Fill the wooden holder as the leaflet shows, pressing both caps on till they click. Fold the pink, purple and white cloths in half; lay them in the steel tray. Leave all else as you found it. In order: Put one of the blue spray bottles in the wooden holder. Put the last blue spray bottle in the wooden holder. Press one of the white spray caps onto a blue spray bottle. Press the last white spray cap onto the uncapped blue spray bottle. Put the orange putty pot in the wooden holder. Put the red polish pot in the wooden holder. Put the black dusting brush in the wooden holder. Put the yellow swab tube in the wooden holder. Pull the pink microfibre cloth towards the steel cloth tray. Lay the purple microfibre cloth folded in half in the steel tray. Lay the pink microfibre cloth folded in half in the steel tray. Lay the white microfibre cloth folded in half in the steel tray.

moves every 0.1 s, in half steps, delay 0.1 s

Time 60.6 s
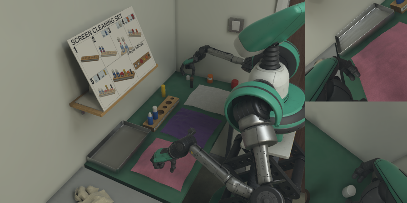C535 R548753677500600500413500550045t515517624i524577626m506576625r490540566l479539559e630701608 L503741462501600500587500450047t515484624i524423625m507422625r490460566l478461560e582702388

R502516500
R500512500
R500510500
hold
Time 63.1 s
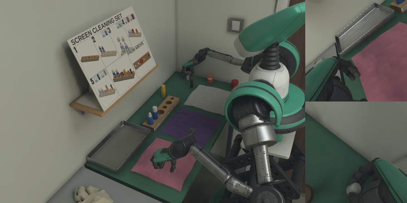C535 R548756677500600500413500550015t515532624i523561626m505562625r490540560l479540554e629702607 L503741462501600500587500450047t515484624i524423625m507422625r490460566l478461560e582702388

Rr500501498l500501498
hold
R500494500
R500486500r499501499l500501499
R498478500
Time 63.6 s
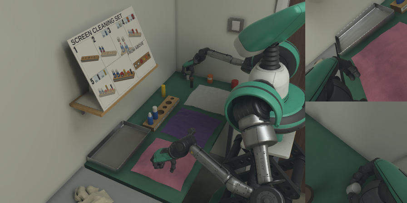C535 R548756677500600500413500550015t515532624i523561626m505562625r490541558l479541552e629702607 L503741462501600500587500450047t515484624i524423625m507422625r490460566l478461560e582702388

R498474500e508488506
R498470499r500501499
R498468499
R498468499
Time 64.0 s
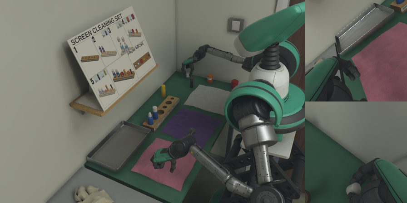C535 R548749677501600500413500550015t515532624i523561626m505562625r490542556l478542551e631700609 L503741462501600500587500450047t515484624i524423625m507422625r490460566l478461560e582702388

R496464499
R495464495
R492462492
R488464484
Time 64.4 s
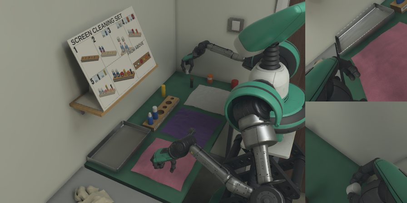C535 R547743676501600500413500550015t515532624i523561626m505562625r490542556l478542551e631698610 L503741462501600500587500450047t515484624i524423625m507422625r490460566l478461560e582702388

R479460474
R475460463
R471462455
R467468448
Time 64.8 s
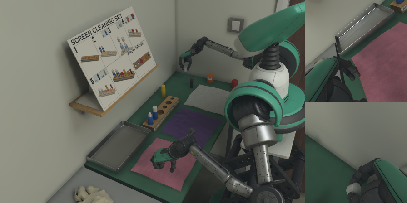C535 R542734669500600500413500550015t515532624i523561626m505562625r490542556l478542551e632697610 L503741462501600500587500450047t515484624i524423625m507422625r490460566l478461560e582702388

R466474444t501525491m500487494r500501499
R465480440500498500500t502528489i498484494m500485493
R465486438500496500500t502529488i497483493m500484492
R463490431t503531487i497482493m500483492
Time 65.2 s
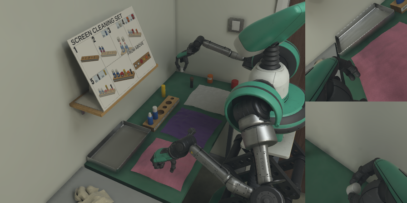C535 R535730657500600501413500549014t514532624i524560625m506562625r490543556l478542551e631699609 L503741462501600500587500450047t515484624i524423625m507422625r490460566l478461560e582702388

R460490425498496500500t504533485m500483491
R458492417498496500500
R457490414500496500500
R458492407500496500500
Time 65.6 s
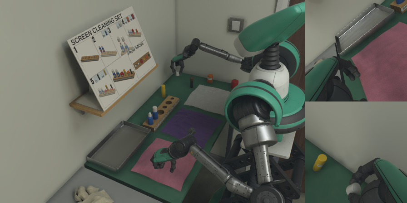C535 R527728640500600500412500547014t514532624i524559625m508562625r490543556l478542551e627702607 L503741462501600500587500450047t515484624i524423625m507422625r490460566l478461560e582702388

R455492406500496500500
R455494404498496500500
R455496404498496500500
R457496405500496500500
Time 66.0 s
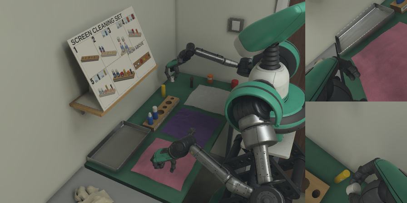C535 R518727621500600500410500544014t514532624i524559625m508562625r490543556l478542551e621705604 L503741462501600500587500450047t515484624i524423625m507422625r490460566l478461560e582702388

R458498407500496500500t506533485
R458498409500496500500
R459498413500496500500e456504478
R460500417500496500500
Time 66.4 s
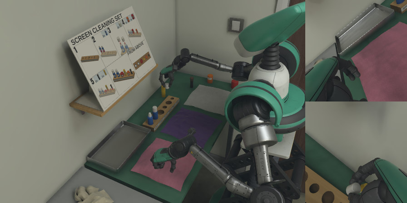C535 R509726602500600500409500542014t514532624i525560625m508562625r490543556l478542551e612707599 L503741462501600500587500450047t515484624i524423625m507422625r490460566l478461560e582702388

R462500419500494500500
R464502418
R465498420500496500500
R466500424500496500500
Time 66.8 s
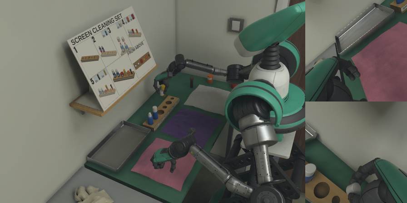C535 R502726587500600501408500540014t514532624i525560625m508562625r490543556l478542551e605708594 L503741462501600500587499450047t515484624i524423625m507422625r490460566l478461560e582702388

R466500428498496500500t507533485i496483492m497482491
R470500433498496500500
R473500439500496500500
R475500444500496500500
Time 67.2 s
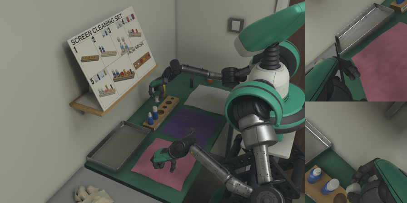C535 R495727571500600500407500537013t518532624i524561625m503560624r490543556l478542551e595709586 L503741462501600500587500450047t515484624i524423625m507422625r490460566l478461560e582702388

R473500449500496500500t502532485i497481492m502486493
R475500457t499525490i498484494m502490495l500500499
R479500462500498502500t498522492i498485495m502491496
R482500467i497486495
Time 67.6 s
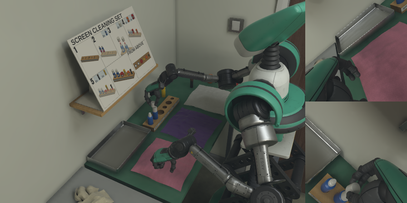C535 R490727561500600500406500535014t518532624i525560625m505561625r490543556l478542551e589708581 L503741462501600500587500450047t515484624i524423625m507422625r490460566l478461560e582702388

R485502471
R486506475
R488506476t501524491m500488495
R490506482
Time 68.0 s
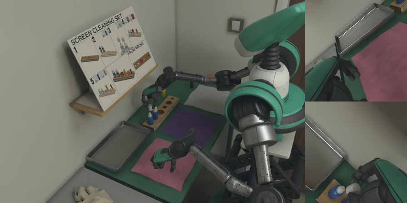C535 R487727556500600500406500534014t516531624i524560625m506561625r490543555l478542550e587707578 L503741462501600500587500450047t515484624i524423625m507422625r490460566l478461560e582702388

R492506483t501525490m500488494
R493504489t501526490i497486494m500487494
Ri497485494
Rt501527489
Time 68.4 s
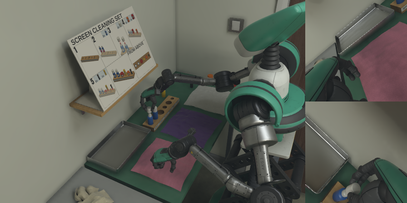C535 R486729554500600500406499534014t516531624i525560625m506562625r490543555l478542550e585707575 L503741462501600500587500450047t515484624i524423625m507422625r490460566l478461560e582702388

Rt501528489m499486493
Rt502529488i496485494
R502502500m499485493
R502504501498500499500t503530488i496484494
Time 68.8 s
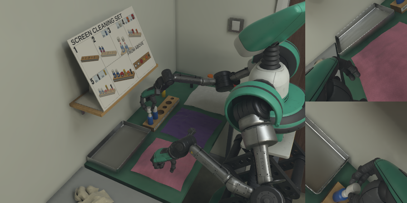C535 R486729553499600500406499534014t515532624i524559625m505562625r490543555l478542550e585707575 L503741462501600500587500450047t515484624i524423625m507422625r490460566l478461560e582702388

R503506503496500499500t503530487m500484492e504498509
R503506503t504531487i496483493e504500509
R503506503t504532486
R500508500m499483492
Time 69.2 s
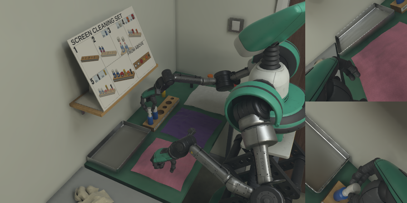C535 R486730554500600498406500534014t515531624i523560625m506562625r490543555l478542550e586707576 L503741462501600500587500450047t515484624i524423625m507422625r490460566l478461560e582702388

R500506500
R500506500
R500506500
R500508500
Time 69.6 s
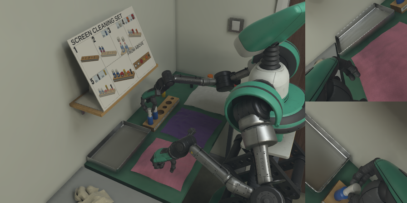C535 R486731554500600498406501534014t515531624i523560625m504561625r490543555l478542550e586708576 L503741462501600500587500450047t515484624i524423625m507422625r490460566l478461560e582702388

R500508500
R500508502
R502506501
R502506500
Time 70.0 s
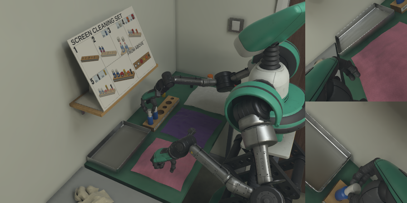C535 R486733554500600498406501534014t515531624i523560625m504561625r490543555l478542550e587708576 L503741462501600500587500450047t515484624i524423625m507422625r490460566l478461560e582702388

R500506500
R500508500
R500508500
R500508500
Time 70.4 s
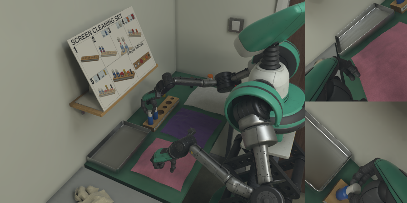C535 R486735554500600498406501534014t515531624i523560625m504561625r490543555l478542550e587709576 L503741462501600500587500450047t515484624i524423625m507422625r490460566l478461560e582702388

R500506500t503533486
R500506500
R500508500
R502508500
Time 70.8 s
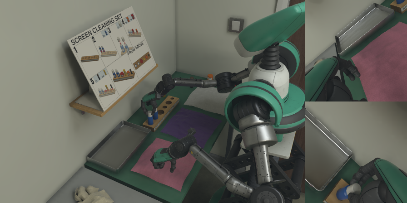C535 R486736554500600498406500534014t514531624i523560625m504561625r490543555l478542550e587709576 L503741462501600500587500450047t515484624i524423625m507422625r490460566l478461560e582702388

R502510501
R500500502
hold
hold
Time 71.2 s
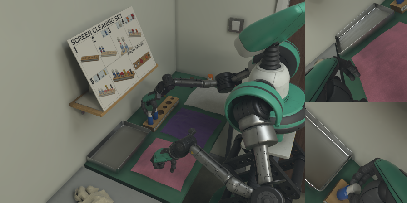C535 R486736554500600499406500534014t514531624i523560625m504561625r490543555l478542550e587709576 L503741462500600500587500450047t515484624i524423625m507422625r490460566l478461560e582702388

R500500500
hold
Rt502533486
hold
R502504500
